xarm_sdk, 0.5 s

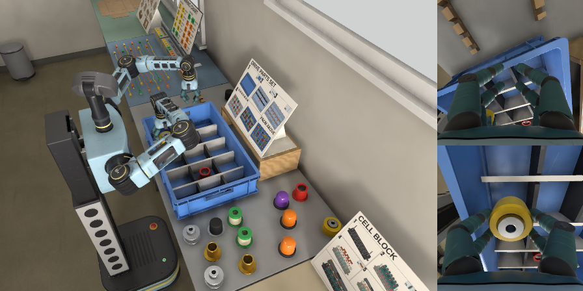R 308 126 142, 0 -1 -100, 100 -1 0, 57, tips 19 -36 130, 19 37 131, -19 36 131, -19 -34 131. L 507 305 189, 0 0 -100, 90 -43 0, 19, tips 19 17 131, 19 -18 131, -19 -17 131, -19 18 131. Base. Camera 97 -1089 1241, 27 67 -69, 92 -39 -1
right.set_servo_cartesian([308.4, 125.6, 142.3, 179.9, 0.6, 89.6])
right.set_gripper_position(432)
right.move_thumb(19.1, -35.5, 130.5)
right.move_index(18.6, 37.5, 131.0)
right.move_middle(-18.6, 36.5, 131.2)
right.move_ring(-18.6, -34.1, 131.0)
left.set_servo_cartesian([506.7, 305.1, 189.2, -180.0, 0.1, 64.7])
left.set_gripper_position(144)
left.move_thumb(18.6, 17.3, 131.1)
left.move_index(18.6, -17.7, 130.8)
left.move_middle(-18.6, -17.0, 130.8)
left.move_ring(-18.6, 17.6, 131.3)
base.move(0.0, 0.0, 0.0)

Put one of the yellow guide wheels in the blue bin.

right.set_servo_cartesian([305.3, 131.4, 132.8, 180.0, 0.0, 89.6])
right.set_gripper_position(319)
right.move_thumb(18.2, -14.4, 126.4)
right.move_index(18.6, 4.4, 122.0)
right.move_middle(-18.6, 4.5, 122.2)
right.move_ring(-18.6, -4.1, 122.0)
left.set_servo_cartesian([506.8, 304.5, 189.3, -180.0, 0.1, 64.7])
